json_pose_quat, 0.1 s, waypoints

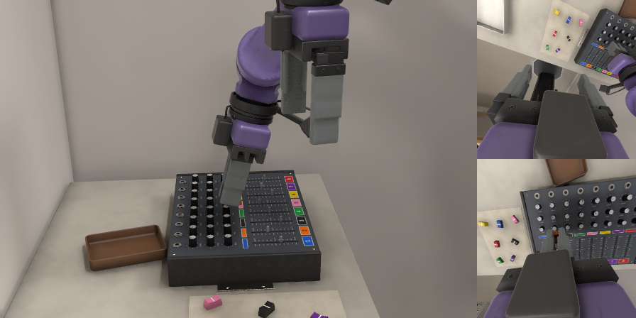R 523 -243 929, 25 -2 -97, -8 -100 0, 10. L 475 -41 1112, 0 0 -100, 0 -100 0, 94. Camera 686 574 1328, -19 -90 -38, -98 22 -2
{"right": {"position": [0.523, -0.243, 0.929], "rotation": [0.005, 0.991, -0.042, 0.127], "gripper": 0.010}, "left": {"position": [0.475, -0.041, 1.112], "rotation": [0.000, 1.000, 0.000, 0.001], "gripper": 0.094}}

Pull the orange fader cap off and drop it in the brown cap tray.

{"right": {"position": [0.599, -0.267, 0.928], "rotation": [0.000, 0.991, -0.020, 0.129], "gripper": 0.000}}
